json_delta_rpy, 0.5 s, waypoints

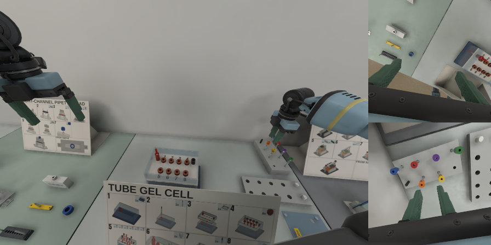R 508 -514 990, -1 0 -100, -96 28 1, 31. L 504 298 1201, 0 0 -100, 0 -100 0, 110. Base. Camera 156 -14 1404, 79 -13 -60, -17 -99 0

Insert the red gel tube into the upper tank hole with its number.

{"right": {"position": {"x": 6.2, "y": -56.9, "z": -22.4}, "rotation": {"roll": -0.3, "pitch": -0.1, "yaw": 0.0}}, "left": {"position": {"x": -0.1, "y": -0.3, "z": -0.1}}, "base": {"forward": -0.1, "left": 0.1, "turn_left": 0.0}}
